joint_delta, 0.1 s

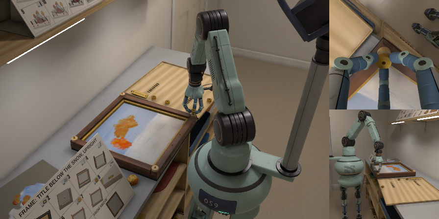R joints 143 43 112 5 31 -156, -390 -279 91, 0 2 -100, 99 15 0, 21, tips 0 -19 146, 16 9 146, -15 9 146. Torso joints 299. Base. Camera 953 181 1110, -74 -34 -59, -43 90 1

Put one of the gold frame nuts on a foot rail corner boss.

R498501502496493505485t500508496i490494495m509494495 B500500500
